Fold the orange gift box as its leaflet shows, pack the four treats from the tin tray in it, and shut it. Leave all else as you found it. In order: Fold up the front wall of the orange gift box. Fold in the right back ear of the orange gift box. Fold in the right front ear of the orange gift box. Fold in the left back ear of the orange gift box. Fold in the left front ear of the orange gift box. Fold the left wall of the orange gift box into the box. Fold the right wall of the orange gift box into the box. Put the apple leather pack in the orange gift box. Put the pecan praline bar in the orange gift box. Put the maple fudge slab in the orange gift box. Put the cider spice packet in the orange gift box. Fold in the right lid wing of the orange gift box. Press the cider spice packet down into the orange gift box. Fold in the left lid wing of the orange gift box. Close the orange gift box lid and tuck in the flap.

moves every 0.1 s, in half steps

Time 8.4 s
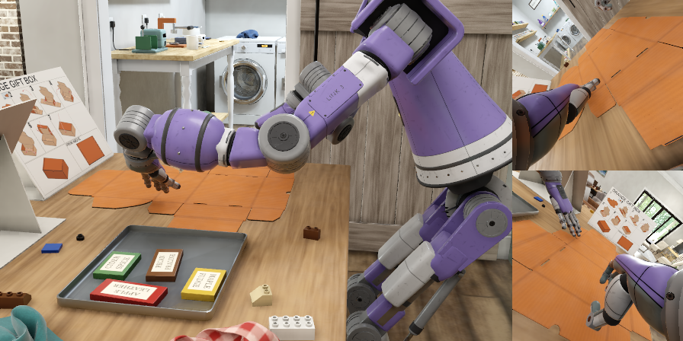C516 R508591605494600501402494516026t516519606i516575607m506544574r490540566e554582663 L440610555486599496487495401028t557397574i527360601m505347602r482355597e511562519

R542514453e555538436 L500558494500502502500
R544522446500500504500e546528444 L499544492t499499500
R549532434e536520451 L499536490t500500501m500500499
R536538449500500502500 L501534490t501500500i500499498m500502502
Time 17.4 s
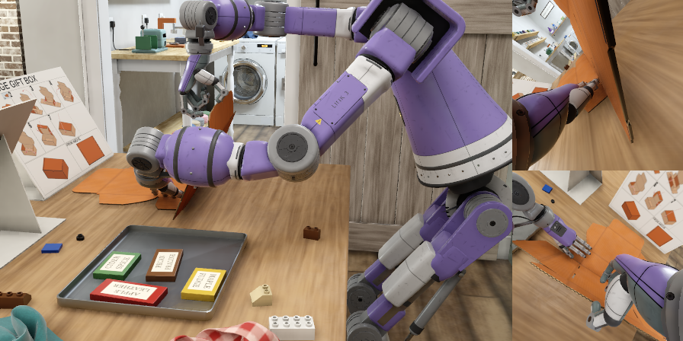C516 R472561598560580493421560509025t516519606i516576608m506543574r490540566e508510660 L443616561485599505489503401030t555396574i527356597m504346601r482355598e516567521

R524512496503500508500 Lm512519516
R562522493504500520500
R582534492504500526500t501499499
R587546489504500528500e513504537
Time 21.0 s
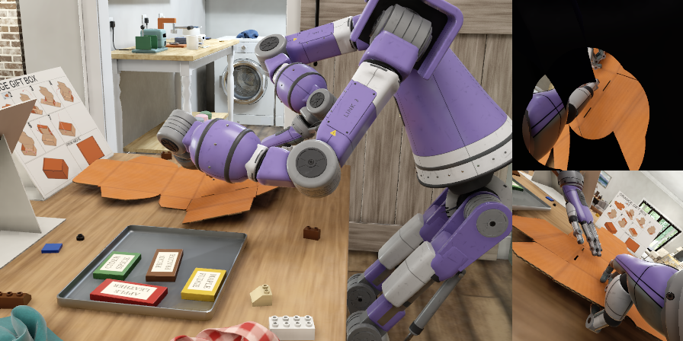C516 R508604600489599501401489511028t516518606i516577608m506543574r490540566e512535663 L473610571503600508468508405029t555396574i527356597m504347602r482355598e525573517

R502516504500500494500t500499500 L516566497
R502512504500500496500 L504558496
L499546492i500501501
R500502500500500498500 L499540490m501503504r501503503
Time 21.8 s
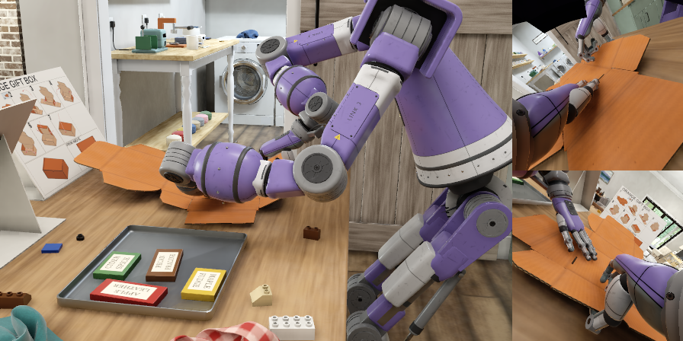C516 R509607601491600501401491511029t516516607i516576608m506543574r490540566e513537664 L473621570504599514468515406036t555396574i527351589m504339592r482350591e528576518

Li499510512m500510513r500507508
Li499511513m500511514r500505506
Rt499502498 Li499512514m500511514r501506507
Lm500512515r501506507
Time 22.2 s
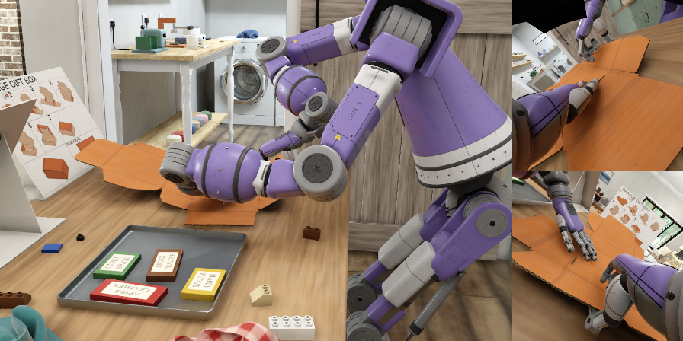C516 R509607601491600501401491511028t517517607i516576608m506543574r490540566e513537664 L473621570504599515468515406035t555396574i527353592m504341594r482352592e528576518

Li499512514m501513516r501507508
Li499511512m501513516
R496496500500498498500t499501498 Li499512513m501515516r501507508
R487490509500494496500 Li499512513m500516518r501508509
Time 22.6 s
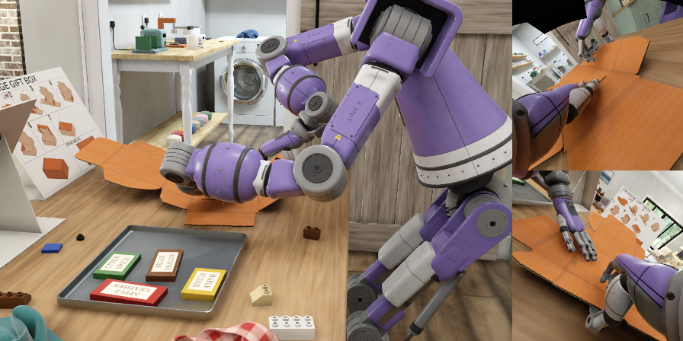C516 R509607601492600501401492510027t517518607i516576608m506543574r490540566e513536664 L473621570504599515468516406033t555396574i527354594m504342596r482353594e528576518

R475484516500490494500 Li499513513m500517518r501508509
R459474517499492490500t498501498 Li499513513m501518518r501508510
R445468512499494486500e503442536 Li499513513r501509510
R436474509499498486500e502446528 Li500513512m502518518r502509510
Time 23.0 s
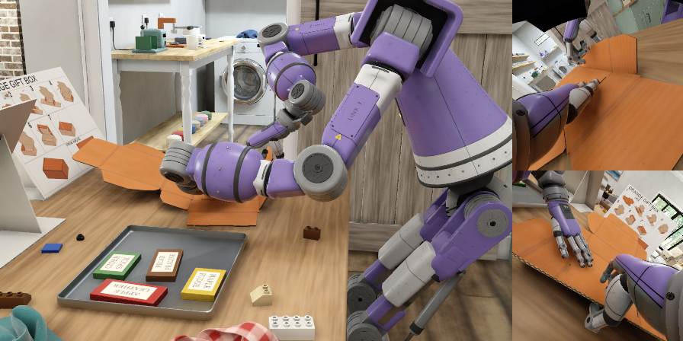C516 R501602603499600500400499505027t517518606i516576608m506543574r490540566e513528671 L473620570504599516469516406031t555396574i526356596m503344599r481355597e528576518

R432484507499500486500t497501498e502458520 Li500513512m502520519
R432498505499500488500e501476512
R432508505e500488504 Lm502520518r502508508
R442514504 Lm502521518
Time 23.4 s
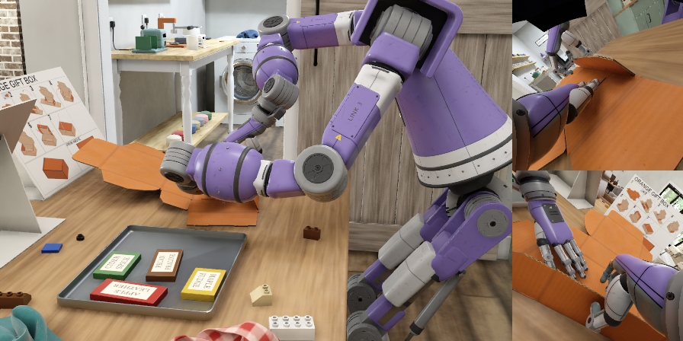C516 R488602604505600500400505505027t516518606i516576608m506543574r490540566e513522673 L473620570504599516469517406030t555396574i527357598m504345600r482356599e528576518

R454516504 Lm503521518
R474512502t499500499 Lm503521518r502507507
hold
Lm503521519r502506506
R496502502t500499499 Li499511511
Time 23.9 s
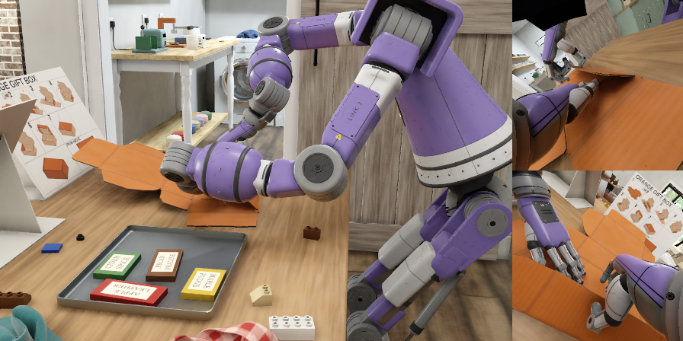C516 R484603604505600500400505505027t515518606i516576608m506543574r490540566e513523673 L473620571504599517469517407029t555396574i527358598m504346601r482356599e528576518

R510494501 Lm503522519
R530486500 Li499511511r502506506
R548476498e500488506 Li499510510r502506505
R552466500t501498500e500480506 Lm503523520r502505505
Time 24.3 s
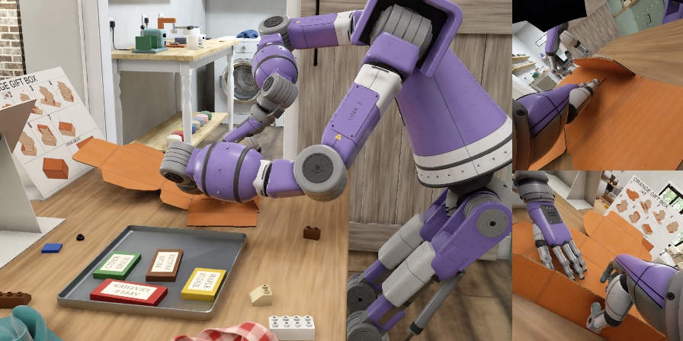C516 R491600604505600499400505505027t515518606i516576608m506543574r490540566e513522674 L473620571504599517469517407030t555396574i527357598m504346601r482356598e528576518

R529448514e508466521
R496434528e517450537
R460444547e528450552 Li499510509m503524520
R436464557t501500500e532458550 L503528488480498502500i499509509m503524521
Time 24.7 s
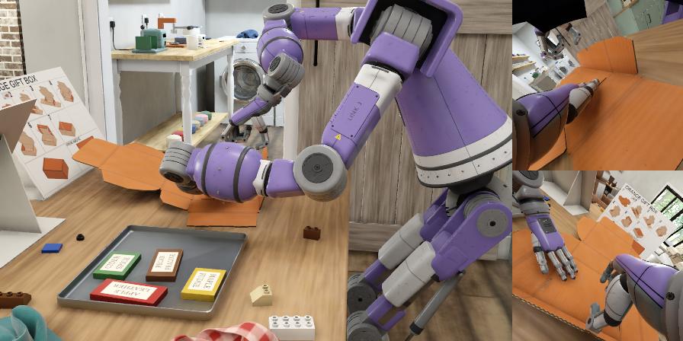C516 R491588610505600500400505505028t516517606i516576608m506543574r490540566e517513681 L473620570504599517469517406030t555396574i527357598m504345600r482356598e528576518

R423476562500504496500t500501500 L515528489480486502500i499510509
R418484560500506496500 L529528490480474502500m502525521
R416494559500508496500 L535528491480468500500i498509508r502504505
R412504559498510496500e509494511 L538530495480466500500i499508508r501504504
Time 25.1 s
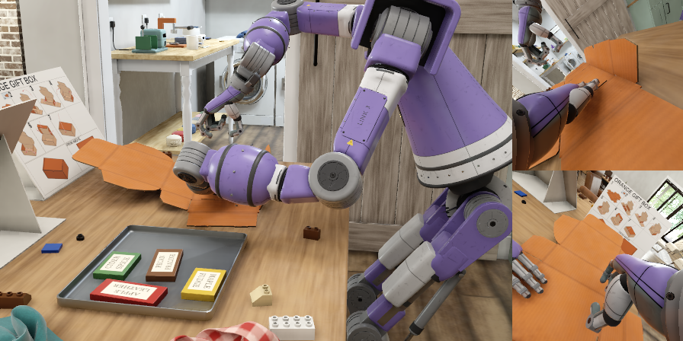C516 R477584622507600499401507507027t516518606i516576608m506543574r490540566e522509688 L476620570502599517482517403029t555396574i526359599m505346601r483356599e537579514

R414510555498512494500t500499500 L538532497480466500500i499508508
R412512555500514494500 L540532497480466500500i500508507r501503503
R412514555500516494500 L540530499480466498500i501506506
R410516555500516494500 L540530499480470496500r500502503
